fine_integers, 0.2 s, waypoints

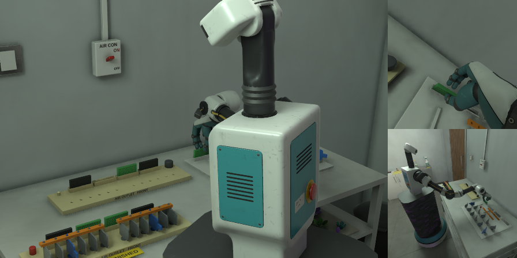R 515 -672 54, 3 -1 -100, 91 -41 3, 18, tips 15 30 124, 24 63 125, 7 63 125, -10 41 66, -22 39 59. Base. Camera -387 962 822, 47 -81 -35, -86 -51 2
51468,-67179,5401,26194,16929,252,1787,1490,3019,12398,2400,6320,12545,656,6292,12505,-987,4052,6591,-2159,3929,5938,0,0,0

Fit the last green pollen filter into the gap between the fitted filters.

51412,-67247,4655,26186,16916,246,1824,1488,3034,12397,2405,6354,12475,654,6285,12507,-989,4059,6587,-2117,3915,5884,-4,-13,2
